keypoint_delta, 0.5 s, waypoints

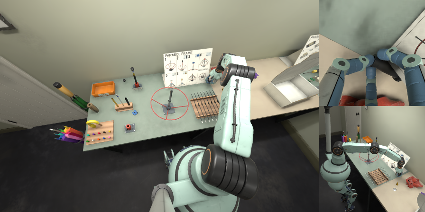R 459 755 632, 0 100 4, -25 -4 97, 12, tips 0 -4 144, 18 8 146, -16 8 146. Base. Camera 774, 0 89 46, 100 0 0

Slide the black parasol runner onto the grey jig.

R513497494498500512503501489t500503499i491497496m508497496 B500500500
